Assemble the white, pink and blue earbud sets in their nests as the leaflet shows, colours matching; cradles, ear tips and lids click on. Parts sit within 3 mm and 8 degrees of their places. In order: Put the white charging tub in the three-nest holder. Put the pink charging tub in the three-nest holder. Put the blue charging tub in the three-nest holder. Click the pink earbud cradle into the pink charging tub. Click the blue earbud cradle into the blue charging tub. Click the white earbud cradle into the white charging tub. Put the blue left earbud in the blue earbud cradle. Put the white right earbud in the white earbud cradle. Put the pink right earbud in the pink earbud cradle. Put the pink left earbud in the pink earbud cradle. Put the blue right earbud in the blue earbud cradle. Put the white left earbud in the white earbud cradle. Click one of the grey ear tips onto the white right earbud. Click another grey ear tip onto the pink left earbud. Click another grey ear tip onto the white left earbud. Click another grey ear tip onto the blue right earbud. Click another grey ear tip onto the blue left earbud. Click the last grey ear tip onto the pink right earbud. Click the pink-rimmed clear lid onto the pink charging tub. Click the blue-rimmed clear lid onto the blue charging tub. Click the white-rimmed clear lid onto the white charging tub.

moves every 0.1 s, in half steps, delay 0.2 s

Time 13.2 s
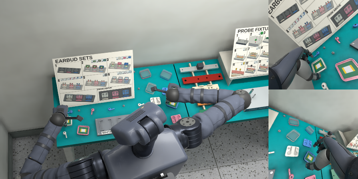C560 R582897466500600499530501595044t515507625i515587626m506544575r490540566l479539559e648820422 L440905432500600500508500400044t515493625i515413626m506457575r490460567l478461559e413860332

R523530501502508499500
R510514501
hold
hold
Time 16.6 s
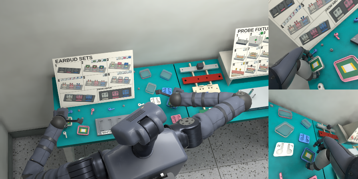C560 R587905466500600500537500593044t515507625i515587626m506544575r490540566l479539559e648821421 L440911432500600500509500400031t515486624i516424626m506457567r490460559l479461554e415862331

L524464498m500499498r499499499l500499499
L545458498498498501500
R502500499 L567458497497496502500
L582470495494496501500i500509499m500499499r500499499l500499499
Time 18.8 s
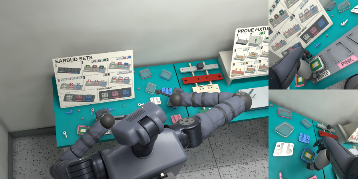C560 R588905466500600500537500593044t515507625i515587626m506544575r490540566l479539559e648821421 L494904428497599490519491402032t515486624i515424626m506455563r490458556l478459551e444879355

hold
L500510500501500502500e496496500
L500518500501502502500
L501512502502502499500
L505504502502500495500
L503500501501500493500
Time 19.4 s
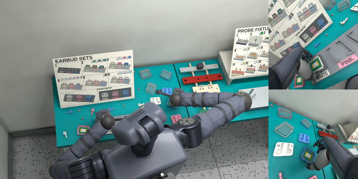C560 R588905466500600500537500593044t515507625i515587626m506544575r490540566l479539559e648821421 L494907428497600491518492402032t515486624i515424626m506455563r490458556l478459551e444879354

L498500501501500493500
L497500502
L497500502502500499500
L497502499510500501500
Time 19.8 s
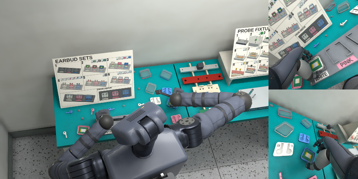C560 R588905466500600500537500593044t515507625i515587626m506544575r490540566l479539559e648821421 L494907429501600491518491402032t515486624i515424626m506455563r490458556l478459551e443879353

L500504496518500504500
L500506496514500504500
L501506497
L500504500
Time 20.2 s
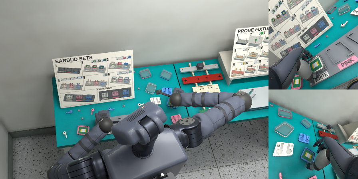C560 R588905466500600500537500593044t515507625i515587626m506544575r490540566l479539559e648821421 L494908429500600500518500402032t515486624i515424626m506455563r490458556l478459551e442879350

L500502500
hold
hold
L500498500t500493500i501507499r500499499
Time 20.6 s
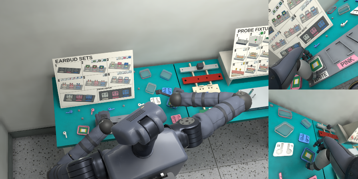C560 R588905466500600500537500593044t515507625i515587626m506544575r490540566l479539559e648821421 L494909429499600500518500402032t515486624i515424626m506455563r490458556l478459551e442880349

Lt500498500i500502500r500499500
L500494500t500501500i500499500r500501500
L500492500t500502500i500498500r500501500
L500486500t500503500i500497500
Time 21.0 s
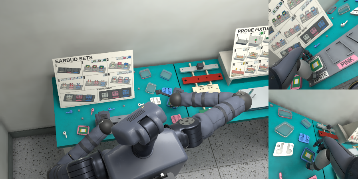C560 R588905466500600500537500593044t515507625i515587626m506544575r490540566l479539559e648821421 L494908429499600500518500402033t515487624i515423626m506455563r490457556l478459551e442880349

L497480499t500504500i500496500
L486484496500502500500t500506500i500491500m500501505r500501502l500500503
L472494491500506500500t500504500m500501506r500501506l500501503
L450500484499512498500m500500506r500501505l501502506
